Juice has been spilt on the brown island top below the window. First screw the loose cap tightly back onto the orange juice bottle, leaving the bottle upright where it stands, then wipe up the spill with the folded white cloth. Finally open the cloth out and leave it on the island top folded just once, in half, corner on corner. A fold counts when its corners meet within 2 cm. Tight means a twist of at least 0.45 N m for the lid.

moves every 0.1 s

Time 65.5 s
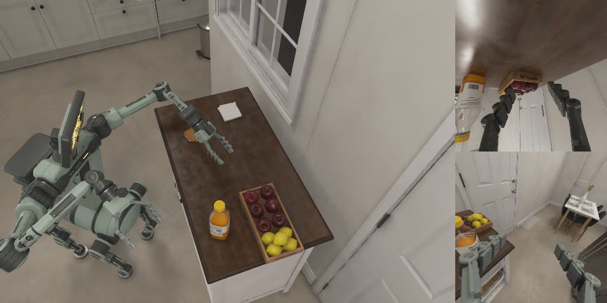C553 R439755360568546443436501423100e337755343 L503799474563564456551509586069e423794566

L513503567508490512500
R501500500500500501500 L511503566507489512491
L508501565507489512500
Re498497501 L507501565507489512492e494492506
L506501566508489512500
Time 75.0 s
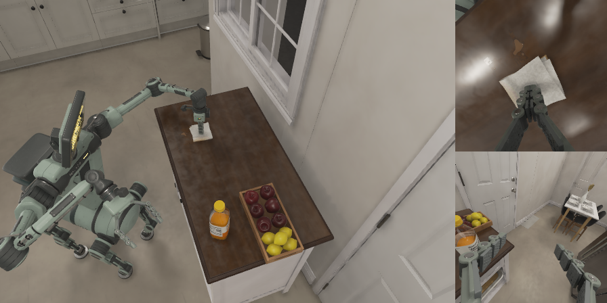C553 R440755360567547443435500424100e337754343 L472825527500600500504500600000e412797578

L503502477
L498502477
L494502478
L489502481
L485502485
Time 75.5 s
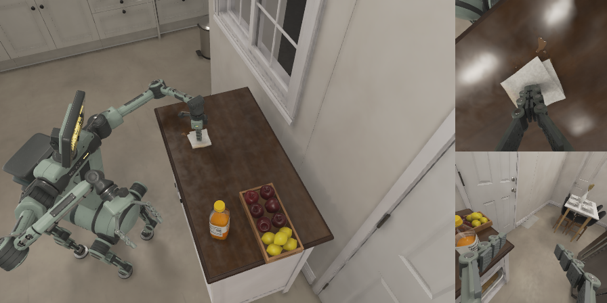C553 R440755360567547443435500424100e337754343 L469825516501600501504499600000e416797574

L482502489
L479502493
L478502498
L477502502
L479502508
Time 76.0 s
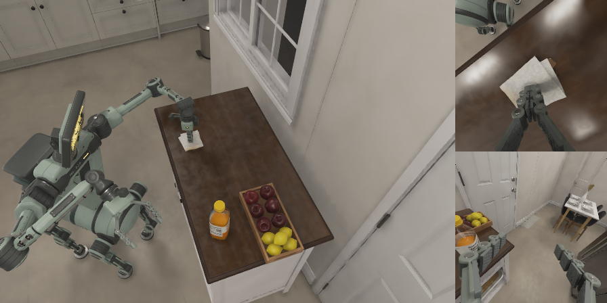C553 R440755360567547443436500424100e337754343 L458825514501600500504500600000e413797578

L482502512
L484502516
L484502518
L485502518
L488502519
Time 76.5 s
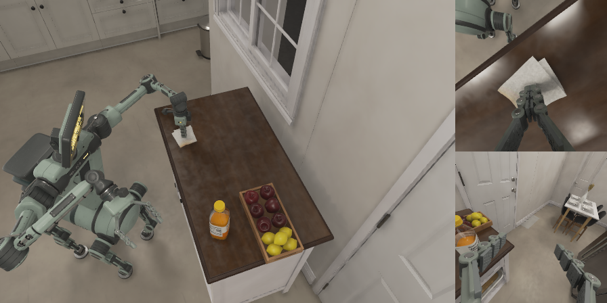C553 R440755360568547443436500424100e337754343 L450825523501600500504500600000e404798585

L493502521
L499502522
L506502521
L512502520
L516502517
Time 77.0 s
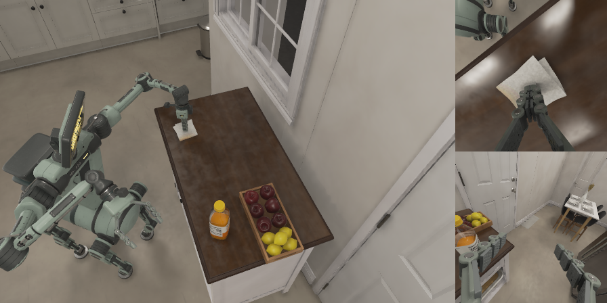C553 R440755360568547443436500424100e337754343 L452825533500600500504500600000e397798589

L518502515
L519502513
L520502511
L521503505
L522502499
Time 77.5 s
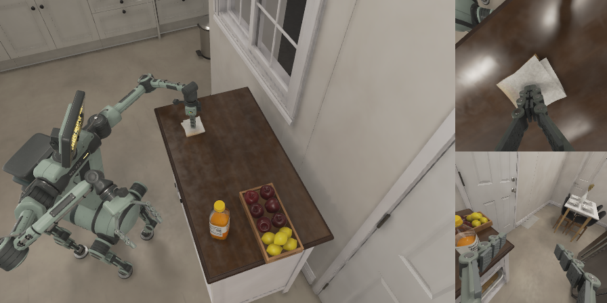C553 R439755360568547443436500424100e337754343 L462825538500600500504500600000e401798587

L521502492
L520502488
L518502485
L518502482
L519502481
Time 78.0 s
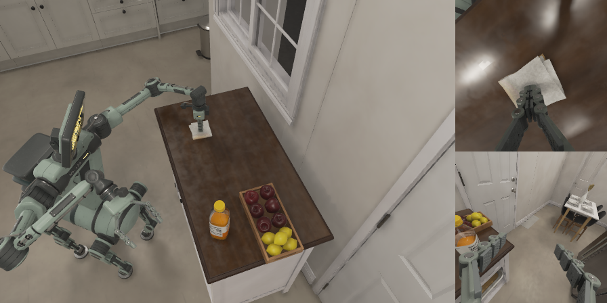C553 R440755360567547443435500424100e337754343 L472825531500600500504500600000e411799580

L521502481
L522502481
L521502481
L521502481
L521502481
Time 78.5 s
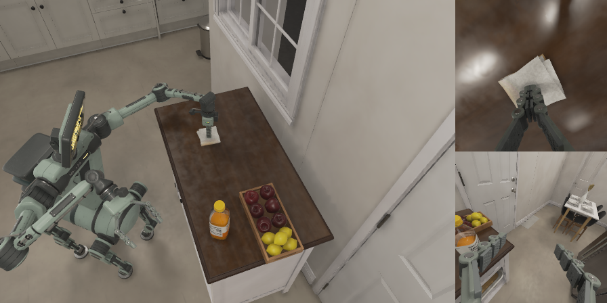C553 R440755360567547443435500424100e337754343 L483825521499600500504500600000e421798569

L521502481
L520502483
L513502489
hold
hold
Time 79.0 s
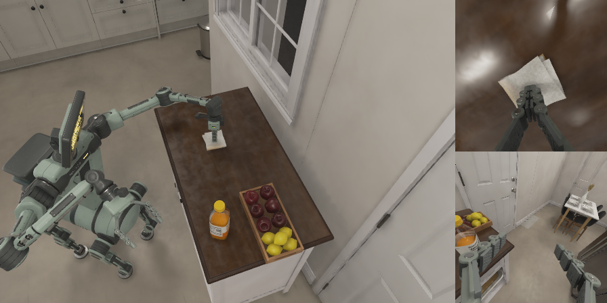C553 R440755360568547443436500424100e337754343 L489825515500600500504500600000e427798561

hold
L501490500e498489501
L501478503499498500518e499479500
L501480515497491499500e491481510
L502490528494484499538e485490519
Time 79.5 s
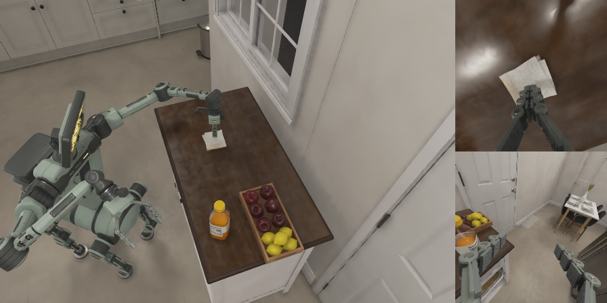C553 R440755359568547443436500424100e337754343 L490818519501600497494503600002e425791563

L503497536493479499500
L502499534493480499500
L501500522496488499500
L500500508499495500500
hold
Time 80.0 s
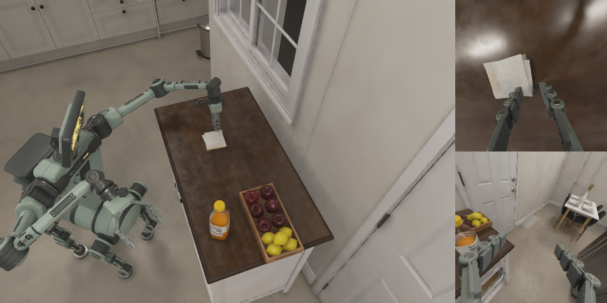C553 R440755360567547443436500424100e337754343 L491817531503599489471511595038e419792571

hold
hold
L498506500500501500492
L496512500
L496513500
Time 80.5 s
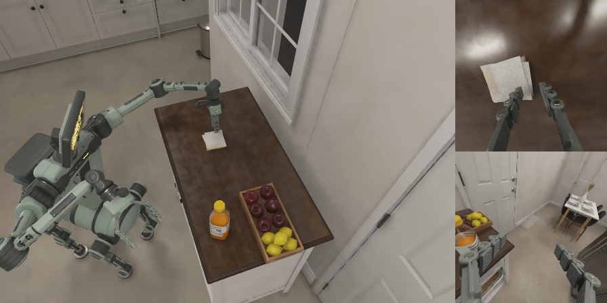C553 R440755360567547443436500424100e337754343 L490821531503599490472511595034e418793572

L498511500
L500509500
L500508500
L500505500
hold
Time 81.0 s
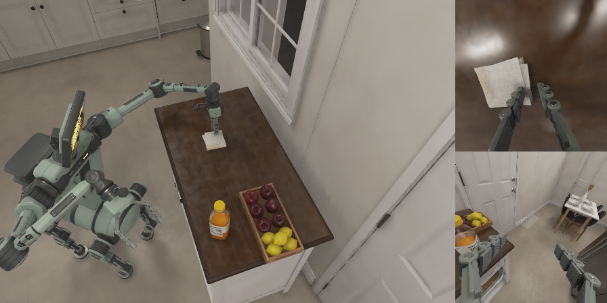C553 R440755360567547443436500424100e337754343 L489824531503599490472511595030e417795573

L500501500501500500470
hold
hold
L500501500500500500500
hold
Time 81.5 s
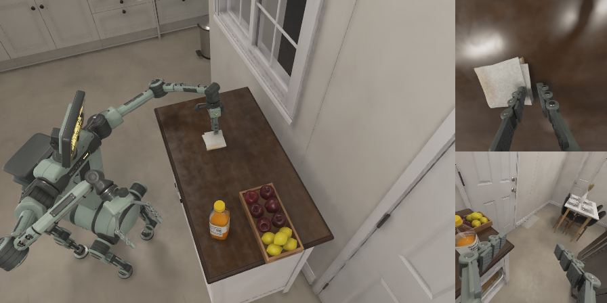C553 R440755360567547443436500424100e337754343 L489824531503599490472511595022e417795573

hold
hold
hold
hold
hold
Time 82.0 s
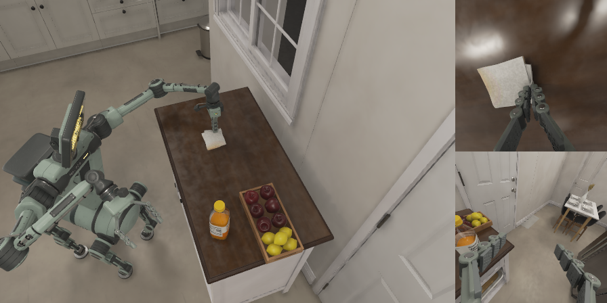C553 R440755360567547443436500424100e337754343 L489824531503599490472511595003e417795573

L501489499
L501476497
L502471493
L503473491
L502484494
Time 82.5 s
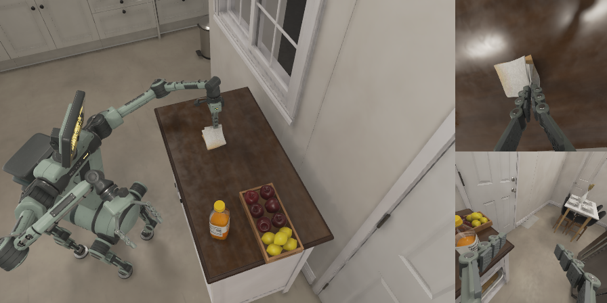C553 R440755360567547443435500424100e337754343 L490812528503599490472510595003e420791569

hold
hold
hold
hold
hold
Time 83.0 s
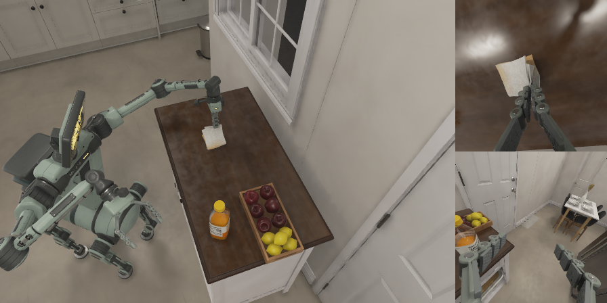C553 R440755360567547443436500424100e337754343 L490812528503599490472510595003e421790568

hold
hold
L499513504e493502508
L498526509
L498528509
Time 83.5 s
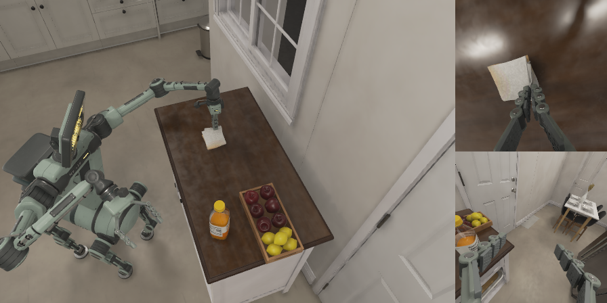C553 R440755360568547443436500424100e337754343 L490819530503599491472510595003e419792571

L498523505499500500517
L499512501
L500501500500500500526
L499492502
L498487505500500500525
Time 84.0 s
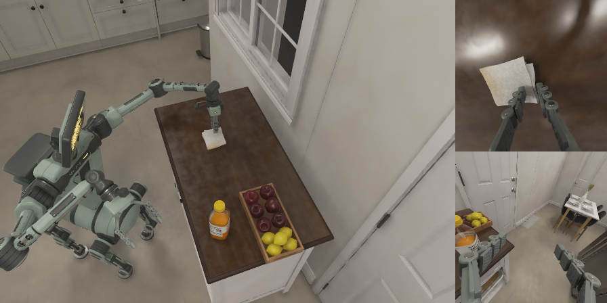C553 R440755360567547443436500424100e337754343 L489822532503599490472510595032e417794573

L498484507
L498485506
L499491503
hold
hold
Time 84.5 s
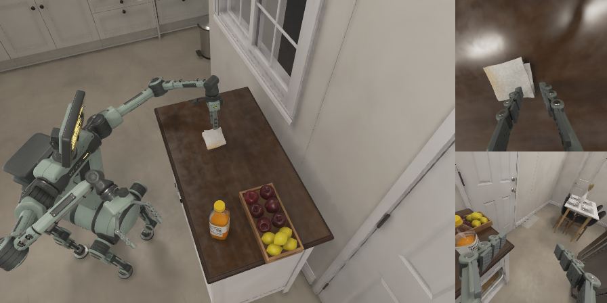C553 R440755360567547443436500424100e337754343 L488817534503599490472511595038e417792573

hold
L499507502500500500492
L498514504
L498515504
L500512501
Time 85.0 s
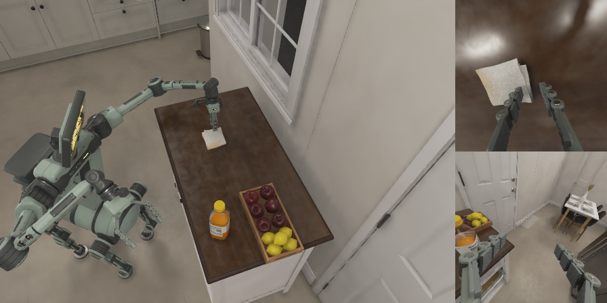C553 R440755360567547443436500424100e337754343 L488822535504599490472511595036e415794575

L500509500
L500509500
hold
hold
L500501500500500500470
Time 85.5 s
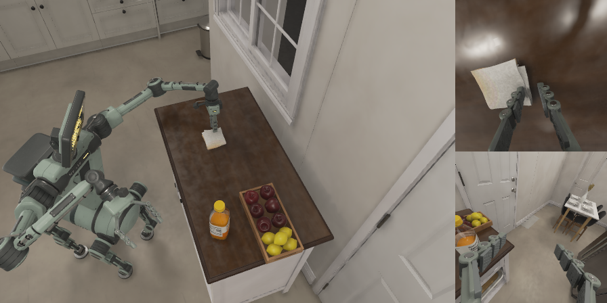C553 R440755360567547443436500424100e337754343 L488824535504599490472511595030e415795576

hold
hold
hold
hold
hold
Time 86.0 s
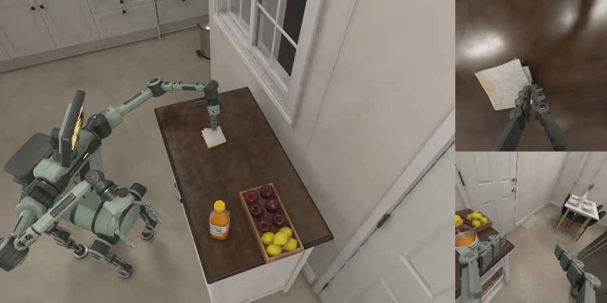C553 R440755360567547443436500424100e337754343 L488824535504599490472511595003e414795576

hold
hold
hold
hold
L501488498
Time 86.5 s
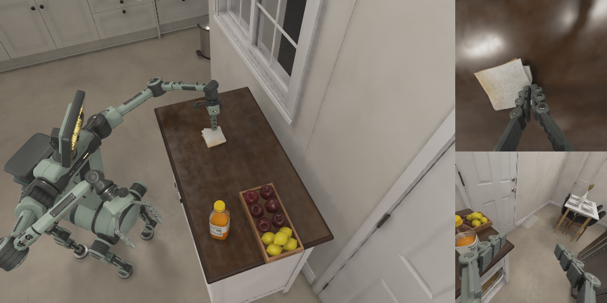C553 R440755360567547443436500424100e337754343 L488824535503599490472511595003e414795576

L501476496
L502471493
L503474492
L502484494
hold
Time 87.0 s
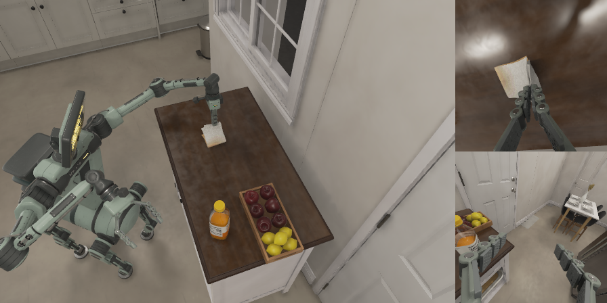C553 R440755360567547443435500424100e337754343 L489812532503599490472511595003e419791571

hold
hold
R500500500
L501498498500499500500
L505490488500493500500e505491492
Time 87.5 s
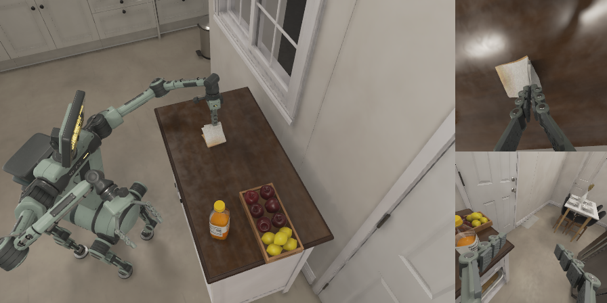C553 R440755360567547443435500424100e337754343 L489811531504599490470511595003e419791570

L509481477499488501500e511483483
L511481470498489500500e513482480
L512487468498491499500e513487480
L512494467498494499500e514492479
L511499466498496499500e513496480
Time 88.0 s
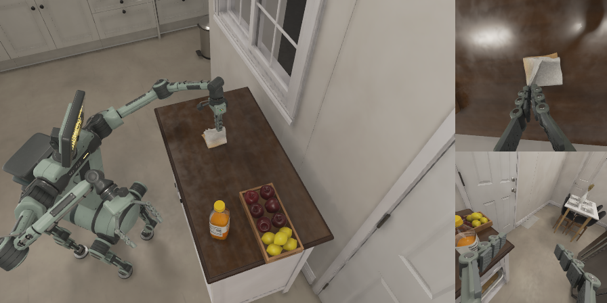C553 R440755360567547443435500424100e337754343 L495804514505599488454513588003e426783560

L510507466498500499500e510500483
L510513467498504499500
L511519469498505498500
L511522472499506498500
L510523476499506498500
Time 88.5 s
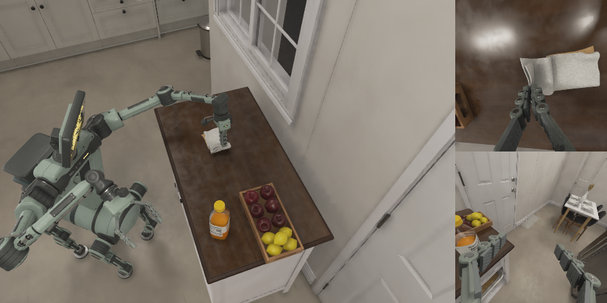C553 R440755360567547443436500424100e337754343 L501813497506599485462516591003e431785550

L510523480499505498500
L510522484499503499500
L509520486
L508515484
L508509483
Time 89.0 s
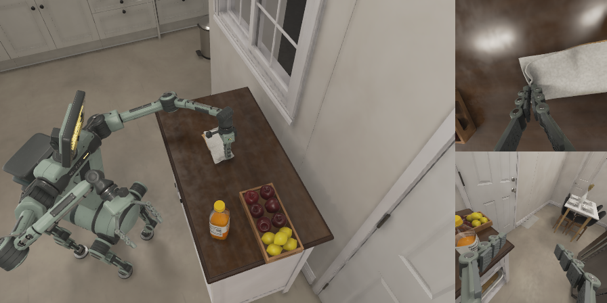C553 R440755360567547443436500424100e337754343 L506824487506599484465517592003e435790544

L505503489
hold
L500500500
hold
hold
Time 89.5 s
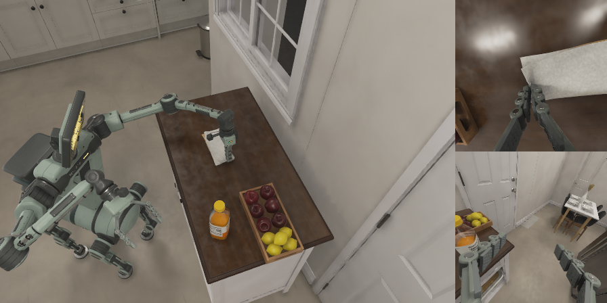C553 R440755360567547443436500424100e337754343 L507824486506599484465517592003e436790541

L500499499500500500515
L501498498500500500524
L501497498
L501497498500500500535
L501496496
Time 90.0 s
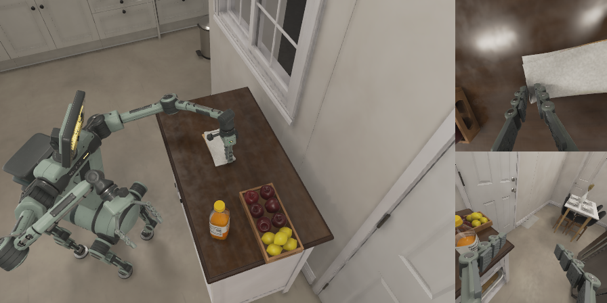C553 R440755360567547443435500424100e337754343 L507823485506599484465517592022e436789540

L502493494500500500528
L504486490
L505478488
L503468492e501479482
L500462499
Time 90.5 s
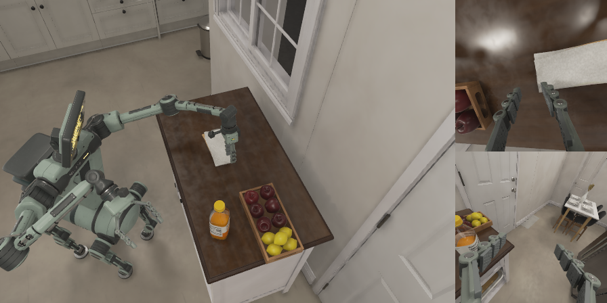C553 R440755360567547443435500424100e337754343 L509811480506599484465517592044e437783532

L498463509501500499500
L495469520503500499505
L492477534505500498500
L490485545507500498508
L489489552508500498500
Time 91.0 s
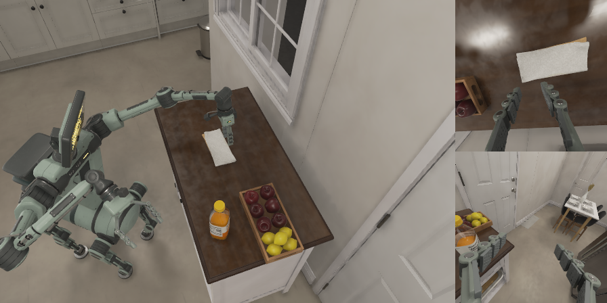C553 R440755360568547443436500424100e337754343 L505797497510599492465510593046e434776537

L488490553508499498512e485492534
L487491554508499499500e481487534
L487491554508500499504e480488531
L488491553509500498500e480490529
L489492549508499498500e482492525
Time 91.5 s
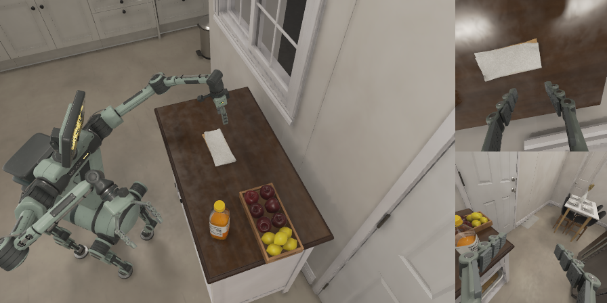C553 R440755360567547443436500424100e337754343 L498792527514599508465497594060e424771556

L493494530e489495514
L497498510502500500500
hold
hold
hold
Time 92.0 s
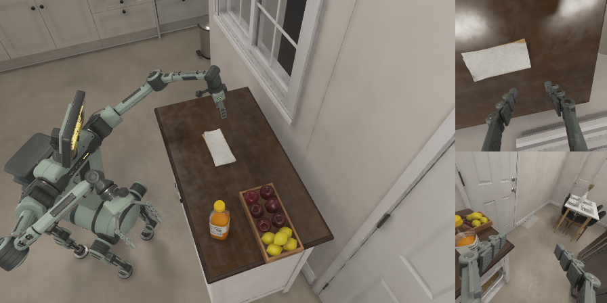C553 R440755360567547443436500424100e337754343 L497791532514598511464495593060e421770560

hold
hold
hold
hold
hold
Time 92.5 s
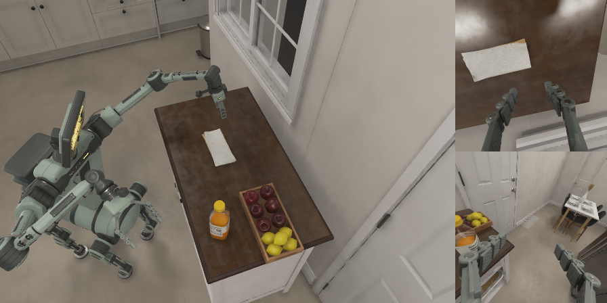C553 R440755360567547443436500424100e337754343 L497791532514598511464495593060e421770560

hold
hold
hold
hold
hold
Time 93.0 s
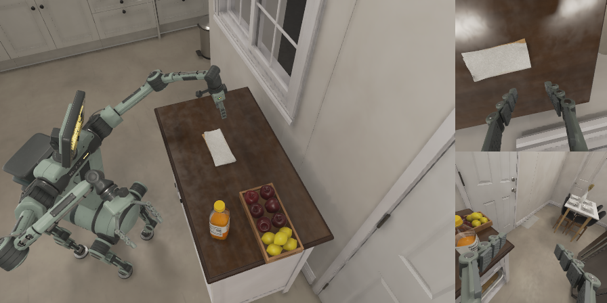C553 R440755360567547443436500424100e337754343 L497791532514598511464495593060e421770560

hold
hold
hold
hold
hold
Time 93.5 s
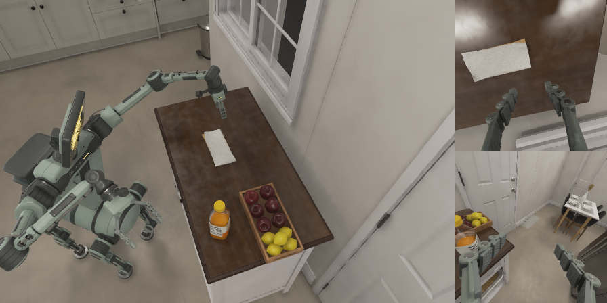C553 R440755360567547443436500424100e337754343 L497791532514598511464495593060e421770560

done
